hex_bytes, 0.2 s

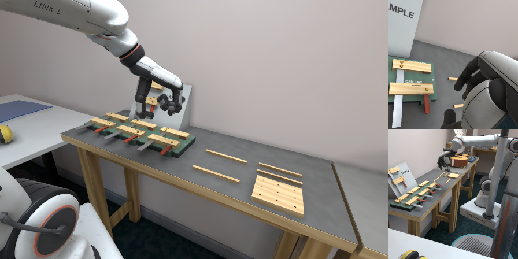R -92 225 560, 1 100 1, 85 -1 52, 27, tips 23 33 155, 24 100 156, 9 61 105, -14 57 94, -30 55 85. Base. Camera 392, 3 42 91, 100 -6 0

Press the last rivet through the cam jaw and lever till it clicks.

7EA7E27C3800800800CDE800800800800800800800800800800800800800800800800800800
